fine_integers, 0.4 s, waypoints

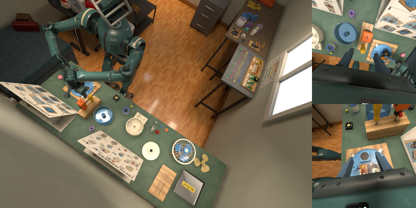R 433 -57 131, -2 72 -70, 100 3 1, 66. L 557 127 314, 0 0 -100, 0 -100 0, 60. Base. Camera 772 634 1273, -42 -6 -91, -51 84 18
43262,-5661,13097,-17184,-17784,-7364,6569,55722,12691,31409,31388,66,10,5985,0,0,0

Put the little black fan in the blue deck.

39685,4303,12602,-17632,-17249,-7684,6569,54470,13215,33794,31397,128,-47,5985,8,7,1
